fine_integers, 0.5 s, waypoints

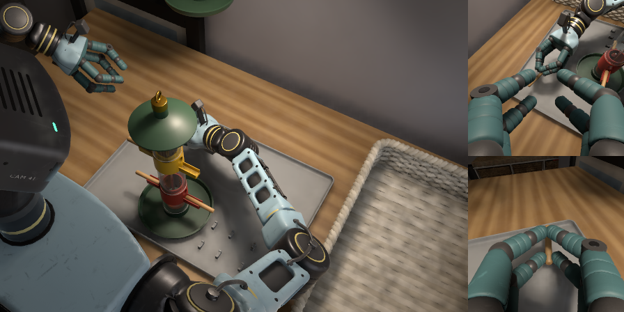R 517 161 72, 17 92 -35, 98 -20 -4, 0, tips 18 -5 131, 19 7 131, -19 14 132, -19 -7 132. L 451 261 221, 39 -69 -61, -87 -50 0, 23, tips 19 20 131, 19 -19 131, -19 -19 131, -19 19 131. Base. Camera -49 -356 970, 50 31 -81, 54 -84 1
51734,16086,7203,-16537,-13100,-10999,0,1839,-514,13111,1857,706,13141,-1857,1406,13227,-1857,-686,13151,45077,26149,22131,21450,-12428,10498,2277,1891,1964,13117,1857,-1933,13115,-1857,-1940,13134,-1857,1942,13099,0,0,0

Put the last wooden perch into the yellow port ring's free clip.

46877,4665,16691,-16985,-11710,-9862,0,1839,-216,12920,1857,147,12903,-1857,474,12930,-1857,-10,12857,45046,26047,22168,21468,-12435,10491,2279,1895,1958,13120,1857,-1944,13110,-1857,-1908,13128,-1857,1949,13106,-2,6,-3
